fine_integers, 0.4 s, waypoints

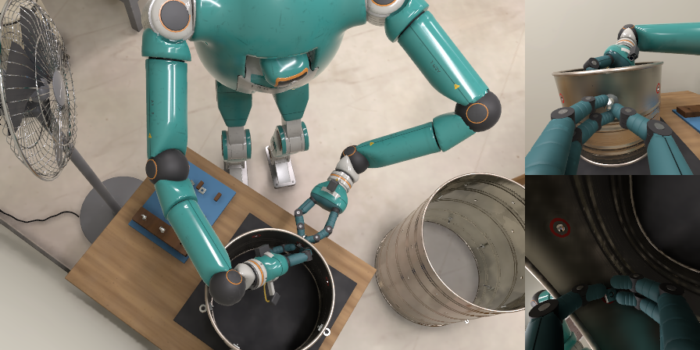R 559 -11 127, -33 74 -58, -21 -66 -72, 8, tips 0 -16 131, 12 6 130, -12 12 130. L 527 5 132, 74 -68 0, -67 -73 -15, 0, tips 0 6 144, 12 -13 147, -12 -3 145. Base. Camera 782 -178 1253, -35 9 -93, 15 99 4
55878,-1090,12692,-22356,664,5035,818,0,-1646,13056,1152,589,12971,-1152,1176,13029,52709,476,13179,17730,-8511,18857,0,0,604,14370,1152,-1319,14712,-1151,-318,14460,0,0,0

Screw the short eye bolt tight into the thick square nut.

55749,-803,12736,-22396,605,5017,709,0,-1532,13060,1151,601,12966,-1151,1166,13043,52686,538,13161,17751,-8476,18835,2150,0,1930,14478,1152,-1924,14621,-1151,-1835,14566,3,11,-1
